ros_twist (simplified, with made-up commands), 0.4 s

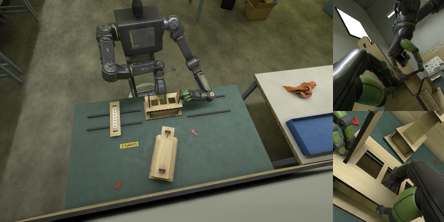R 427 53 113, 4 -2 -100, 100 -9 4, 33, tips 16 22 124, 24 70 125, 7 69 125, -10 43 56, -22 42 51. L 469 171 112, -9 -90 -42, 5 42 -91, 3, tips 15 -38 124, 24 -55 126, 6 -56 125, -10 -42 56, -22 -41 51. Base. Camera 987 -120 1050, -42 16 -89, 28 96 4

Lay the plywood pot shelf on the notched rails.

right_twist: {linear: {x: -0.002, y: -0.003, z: -0.056}, angular: {x: 0.00, y: 0.00, z: 0.00}}
right_gripper: {position: 0.018}
right_thumb: {thumb_x: -0.001, thumb_y: 0.002, thumb_z: -0.002}
right_index: {index_x: 0.000, index_y: 0.000, index_z: 0.000}
right_middle: {middle_x: 0.000, middle_y: 0.000, middle_z: 0.000}
right_ring: {ring_x: 0.000, ring_y: 0.000, ring_z: 0.000}
right_little: {little_x: 0.000, little_y: 0.000, little_z: 0.000}
left_twist: {linear: {x: -0.003, y: -0.003, z: -0.055}, angular: {x: 0.00, y: 0.00, z: 0.00}}
left_gripper: {position: 0.000}
left_thumb: {thumb_x: 0.000, thumb_y: 0.000, thumb_z: 0.000}
left_index: {index_x: 0.000, index_y: 0.000, index_z: 0.000}
left_middle: {middle_x: 0.000, middle_y: 0.000, middle_z: 0.000}
left_ring: {ring_x: 0.000, ring_y: 0.000, ring_z: 0.000}
left_little: {little_x: 0.000, little_y: 0.000, little_z: 0.000}
cmd_vel: {linear: {x: 0.000, y: 0.000}, angular: {z: 0.000}}
